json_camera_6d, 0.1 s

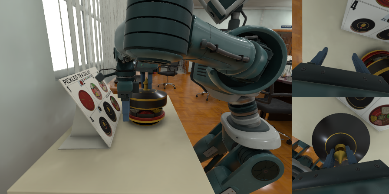R 3 -55 765, 1 96 26, -74 -17 65, 33. L -70 57 551, -1 96 29, -7 -29 95, 77. Base. Camera 359, 1 -96 -29
{"right": {"position": [0.003, -0.055, 0.765], "rotation": [-0.675, 0.202, -0.710, -0.738, -0.170, 0.653], "gripper": 0.033}, "left": {"position": [-0.070, 0.057, 0.551], "rotation": [-0.997, 0.012, -0.071, -0.072, -0.289, 0.955], "gripper": 0.077}, "base": [0.000, 0.000, 0.000]}

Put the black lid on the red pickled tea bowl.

{"right": {"position": [0.002, -0.055, 0.767], "rotation": [-0.675, 0.201, -0.710, -0.738, -0.171, 0.653], "gripper": 0.000}, "left": {"position": [-0.070, 0.057, 0.551], "rotation": [-0.997, 0.012, -0.072, -0.072, -0.289, 0.955], "gripper": 0.077}, "base": [0.000, 0.000, 0.000]}
